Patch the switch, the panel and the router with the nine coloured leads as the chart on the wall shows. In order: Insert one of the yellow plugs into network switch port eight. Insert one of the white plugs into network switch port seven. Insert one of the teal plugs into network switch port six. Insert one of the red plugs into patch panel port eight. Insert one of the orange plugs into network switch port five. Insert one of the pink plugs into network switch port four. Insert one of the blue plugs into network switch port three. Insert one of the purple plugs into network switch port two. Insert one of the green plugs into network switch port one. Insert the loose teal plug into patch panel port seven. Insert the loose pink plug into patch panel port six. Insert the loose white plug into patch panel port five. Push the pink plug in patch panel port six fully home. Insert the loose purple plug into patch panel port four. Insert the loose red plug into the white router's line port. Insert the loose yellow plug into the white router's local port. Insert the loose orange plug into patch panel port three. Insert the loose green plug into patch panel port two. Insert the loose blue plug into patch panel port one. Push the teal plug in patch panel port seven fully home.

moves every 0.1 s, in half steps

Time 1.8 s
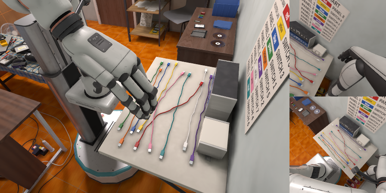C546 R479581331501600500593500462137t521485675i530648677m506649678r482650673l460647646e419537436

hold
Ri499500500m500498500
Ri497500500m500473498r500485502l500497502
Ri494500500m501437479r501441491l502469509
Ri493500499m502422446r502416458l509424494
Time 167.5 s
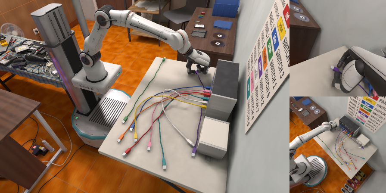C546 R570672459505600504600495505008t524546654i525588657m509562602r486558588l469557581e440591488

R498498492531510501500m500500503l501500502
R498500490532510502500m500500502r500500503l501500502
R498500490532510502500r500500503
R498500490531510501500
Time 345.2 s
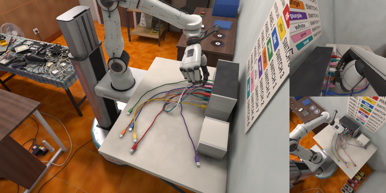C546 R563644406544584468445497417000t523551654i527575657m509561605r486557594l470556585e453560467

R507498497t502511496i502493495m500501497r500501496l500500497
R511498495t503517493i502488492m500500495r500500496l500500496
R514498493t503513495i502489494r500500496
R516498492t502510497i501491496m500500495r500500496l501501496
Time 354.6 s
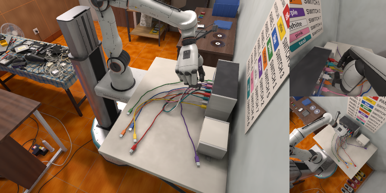C546 R556641401542589483455505411008t524546655i525587657m509562605r486558594l469556584e444560469

R491492509
R489484510
R485466511
R481450511
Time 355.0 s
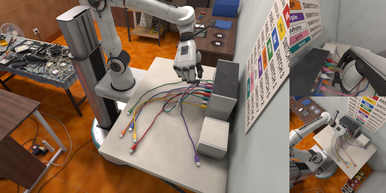C546 R554637403542589483455505411008t524546655i525587657m509562605r486558594l469556584e440561469

R475430503501496502500
R473422489502488504500
R488434455504470509500
R506454420504456514500
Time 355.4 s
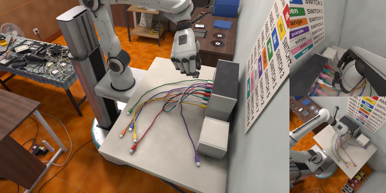C546 R550621398540591492470505405008t524546655i525587657m509562605r486558594l469556584e433562473

R518468401502450514500
R519474400500450513500
R520480402497450512500
R518486403495450509500
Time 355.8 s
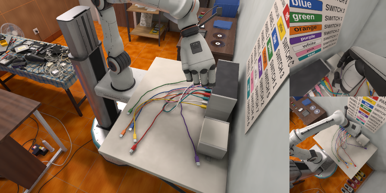C546 R554616378529595507508505400008t524546655i525587657m509562605r486558594l469556584e445560470

R515494405496452506500
R509504407495452503500
R502512411496454500500
R498520415496454497500
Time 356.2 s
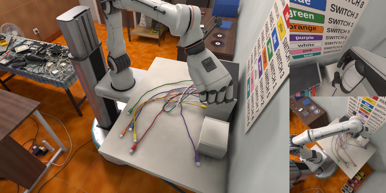C546 R556617359521596515544505410008t524546655i525587657m509562605r486558594l469556584e457561458

R491530420497454495500
R488538422501456493500
R482544424502456490500
R474552426506454489500
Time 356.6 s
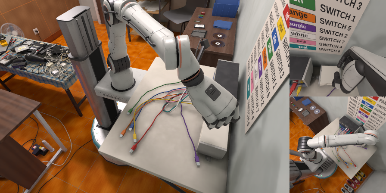C546 R553625342518596523573503432008t524546655i525587657m509562605r486558594l469556584e464566440

R471560430507456488500
R473562438510460489500
R473562447511464490500
R473560453510466493500
